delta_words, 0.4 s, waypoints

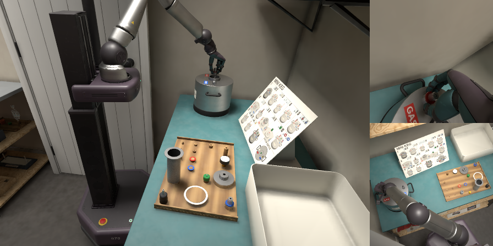R 196 402 1291, -1 100 0, 84 1 54, 22, tips 14 28 124, 24 65 125, 6 65 125, -10 42 56, -22 42 51. Base. Camera 1394, 2 51 86, 100 -4 0

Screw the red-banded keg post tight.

R up 1 ccw 28 open 8t500495500i499503500m500503500r500500500l500500501 B500500500
